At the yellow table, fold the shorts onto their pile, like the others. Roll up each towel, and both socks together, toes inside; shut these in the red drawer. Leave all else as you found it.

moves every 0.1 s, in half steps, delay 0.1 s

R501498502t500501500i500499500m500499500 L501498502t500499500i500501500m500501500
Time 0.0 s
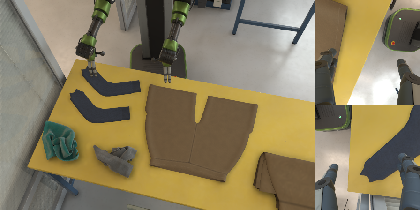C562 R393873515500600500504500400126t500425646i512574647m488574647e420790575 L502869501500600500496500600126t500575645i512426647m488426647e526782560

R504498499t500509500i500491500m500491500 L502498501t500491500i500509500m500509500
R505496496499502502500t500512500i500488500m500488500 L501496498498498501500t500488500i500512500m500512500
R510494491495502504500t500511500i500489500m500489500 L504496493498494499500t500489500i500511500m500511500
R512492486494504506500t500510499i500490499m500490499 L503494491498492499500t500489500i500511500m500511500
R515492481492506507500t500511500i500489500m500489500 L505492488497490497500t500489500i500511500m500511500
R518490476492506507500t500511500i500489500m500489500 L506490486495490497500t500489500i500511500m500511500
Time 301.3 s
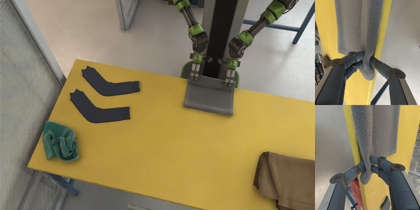C562 R542877494485575436483434427005t500490646i512512647m488512647e514782585 L591877483485575436517566573005t500510645i512488647m488488647e656783552

R494482475539500490500 L493482474540500489500
R492484472539500490500 L492484472540500489500
R492490472541500491500 L494490471540500489500
R494492471541500491500 L494494471540500489500
R493496469541500491500 L494496471540498489500
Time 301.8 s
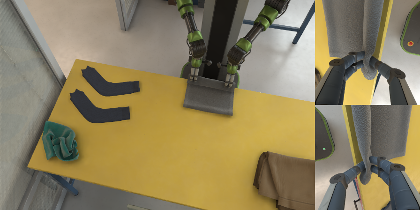C562 R541874489492592462479461410004t500490646i512511647m488511647e524786571 L589874477491592463521538590005t500510646i512489647m488488646e641786543

R493496469541500491500 L493496469541498491500
R491498470541500491500 L493498469541500491500
R491498470539500490500 L493498469539500490500
R492500472537500491500 L494500471536500489500
R492500472532500491500 L493500474532500491500
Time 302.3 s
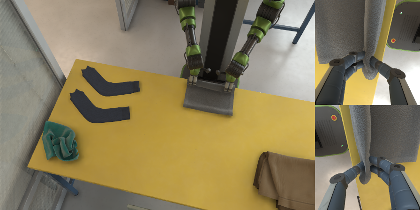C562 R540874483498599488478487403004t500489646i512511647m488511647e527786554 L588874472497599488522512597005t500511646i512489646m488489646e630786529

R493504474529500494500 L494504475528500492500
R494506475525500494500 L494506475525500494500
R495512477521500496500 L495510477522500493500
R494512480518500496500 L496512479518500496500
R495510484514500496500 L497510483514500496500
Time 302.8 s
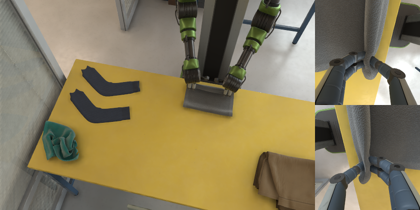C562 R539875478502600508478509403004t500489646i512510647m488510647e528783534 L587875467502600509522491597005t500511646i512489646m488489646e621783512

R495506489510500496500 L498508489
R500504496 L500504496504500500500
hold
hold
L501500502
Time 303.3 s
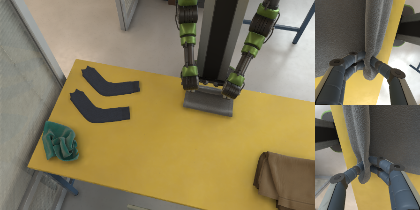C562 R538877476505599515478516404004t500489646i512510647m488510647e528779524 L586877464503599516522484596005t500511646i512489646m488489646e616779504

hold
hold
hold
Rt500518491i500486494 Li500514495
Rt500510494i500493496m500493496 Lt500489495i500507497m500506498
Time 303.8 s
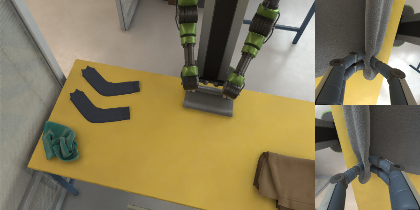C562 R538877475504599515478516404004t500489646i512510647m488510647e528779524 L586877464503599516522484596005t500511646i512489646m488489646e616779503

Rt500496498i500505499m500505499 Lt500504498i500496499m500495500
R498498501t500487499i500513500m500513500 Lt500514499i500488500m500488500
Rt500486500i500514500m500514500 Lt500515500i500487500m500487500
Rt500487501i500511501m500511501 Lt500514500i500489500m500490500
Rt500495500i500505500m500505500 Lt500506500i500495500m500495500
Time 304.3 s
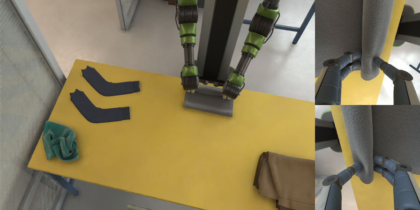C562 R538877475504599515478516404031t500475645i512524646m488523646e528779524 L586877464503599516522484596032t500525645i512477646m488477646e616779503

Rt500499500i500501500m500501500 Lt500501500i500499500m500499500
hold
L500498500t500498500
hold
R500498500 L499498498
R499498498 L499498498
R499498498499500503500 L499498498
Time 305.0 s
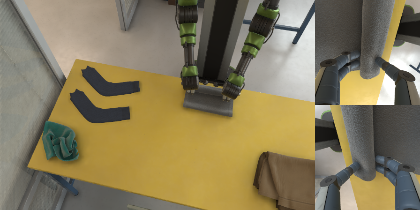C562 R538877475504599515478516404033t500474645i512525647m488525646e528779524 L586877464503599516522484596033t500526645i512475646m488475646e616779503

R499498498 L501498497497500499500
R501498497 L501498497
R500498496498500501500 L501498497
R500498496 L499498498
R500498496497500502500 L498498497497500499500
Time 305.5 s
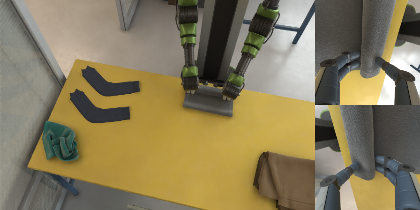C562 R538877474503599515478515404033t500474645i512525647m488525646e528779523 L586877463504599515522485596033t500526645i512475646m488475646e616779503

R500498496496500500500 L500498496496500500500
R499498494494500501500 L499498494494500501500
R499498494492500503500 L499498494492500503500
R497498492492500503500 L497498492492500503500
R499498494492500503500 L499498494492500503500
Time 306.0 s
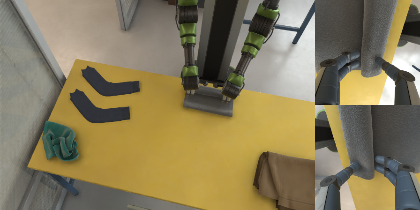C562 R537876472502599511477511403034t500474645i512525647m488525646e528780524 L586877461503599511522489597033t500526645i512475646m488475646e616779504

R498500497492500503500 L499498494492500503500
R499498498494500501500 L501498497494500501500
L500498500496500500500
R501496502496500500500 L501496502
R501494502 L500494504497500499500
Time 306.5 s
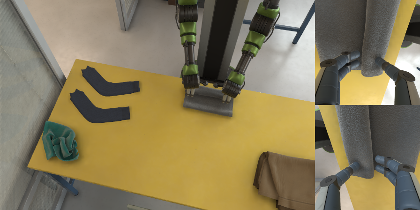C562 R537876471501600507477507403034t500474645i512525647m488525646e528780526 L585876460502600507522493597033t500526645i512475646m488475646e617780505

R500492504 L500492504
R501490506 L501490506498500501500
R501488506498500501500 L501490506498500501500
R501488506 L501488506
R501488506 L501488506497500502500
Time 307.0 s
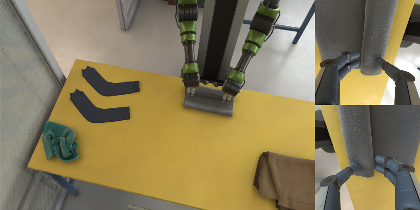C562 R537875472501600505477505403034t500474645i512525647m488525646e528782530 L585875461502600505522494597033t500526645i512475646m488475646e619781508

R501488506497500499500 L501488506
R503488508496500500500 L504488510496500500500
R503488512494500501500 L505488511494500501500
R503488517492500503500 L505488516491500501500
R505488523489500502500 L506488520489500502500
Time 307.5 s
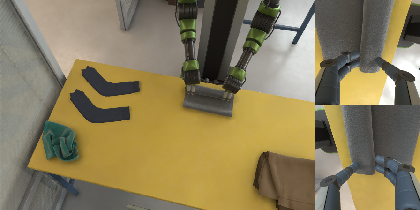C562 R537873473500600503477503403034t500474645i512525647m488525646e528783533 L586873462501600503522497597033t500526645i512475646m488475646e621783512

R507488526488500503500 L505486527488500503500
R507486531486500504500 L506486532486500504500
R509486532484500505500 L508486535484500505500
R510486534483500503500 L510486534483500503500
R507488531485500502500 L509488530486500504500
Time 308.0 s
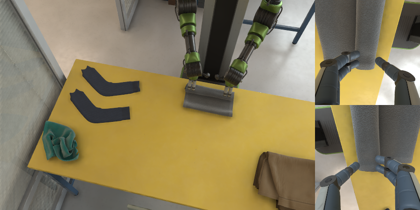C562 R539870479498600493477493403034t500474645i512525647m488525646e528786548 L587870467499600493522507597033t500526645i512475646m488475646e628786525

R506490525489500502500 L506490525489500502500
R502494515494500501500 L504494514494500501500
hold
hold
hold
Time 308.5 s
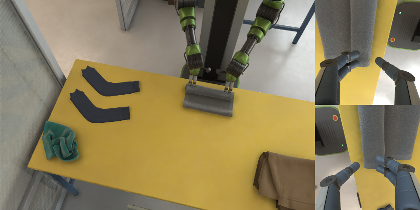C562 R539868482497599487477487404033t500474645i512525647m488525646e527786554 L588868471497599487522514597033t500526645i512475646m488475646e631786530

hold
hold
R503508501 L499508503
R501516497498498501500 L498518501
R500524496 L499524498
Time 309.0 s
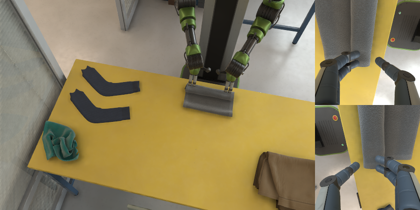C562 R539869482497599487477487404033t500474645i512525647m488525646e527786554 L588869471497599487522514597033t500526645i512475646m488475646e631786530

R501526497 L499526498
R502528499 L500526500
R500526500 L501526502
R501526502 L501526502
R501524502 L501526502
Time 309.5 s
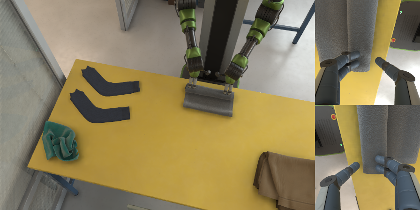C562 R540874481496599486478486403033t500474645i512525647m488525646e528786552 L588874470498599487522513597033t500526645i512475646m488475646e630786528

R501518502
hold
L501504502
R499500503 Lm500500501
hold
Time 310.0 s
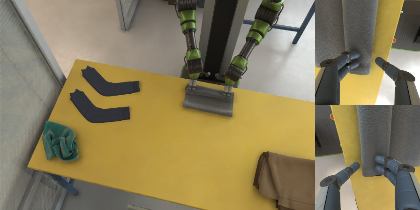C562 R540878481496599486478486403033t500474645i512525646m488525646e528786551 L588878470497599486522514597033t500526645i512475646m488475646e629786527

Ri500499500
hold
hold
Li500500501
hold
L501498502
hold
L501500502
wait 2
R501500506m500499500 L501500506
R503500512i500499501m500499501 L503500512
R507500522 L505500523499500503500m500500499
